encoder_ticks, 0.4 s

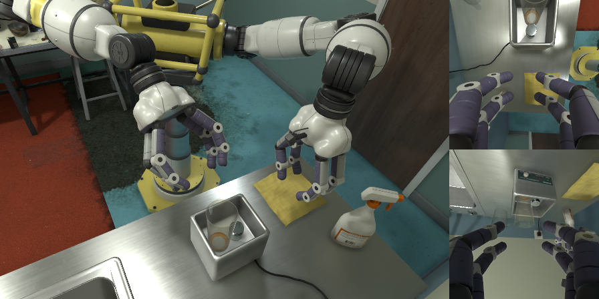R joints 121 1 -105 72 -75 42 115, 842 283 299, 49 57 -66, -77 64 -1, 94, tips 30 -60 234, 29 60 234, -29 60 234, -29 -61 234. L joints -50 131 63 74 -66 94 -122, 780 563 247, 9 -5 -99, -80 -60 -4, 55, tips 29 41 235, 29 -40 234, -29 -40 235, -29 40 235. Torso joints 555. Camera 1336 372 895, -70 -4 -71, -12 99 7
3428,2061,858,2872,1192,2523,3358,94,30,-60,234,29,60,234,-29,60,234,-29,-61,234,1478,3541,2760,2894,1297,3123,664,55,29,41,235,29,-40,234,-29,-40,235,-29,40,235,555

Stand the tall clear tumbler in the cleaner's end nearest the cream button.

3436,2075,872,2878,1210,2545,3342,94,30,-60,234,29,60,234,-29,60,234,-29,-60,234,1478,3542,2760,2893,1297,3124,664,56,29,41,235,29,-41,234,-29,-40,235,-29,40,235,555
